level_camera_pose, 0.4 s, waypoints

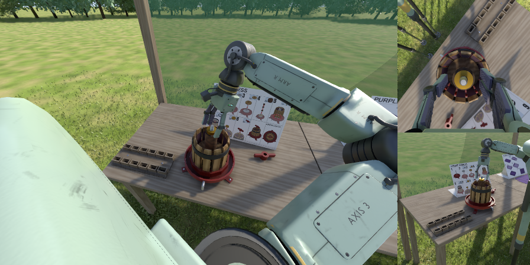R 52 339 381, -25 96 -10, -39 -1 92, 68. Base. Camera 1351, 0 69 72, 100 0 0
R513585345475596490461499592068 B500500500

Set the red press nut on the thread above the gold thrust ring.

R529583348478597493466499594068
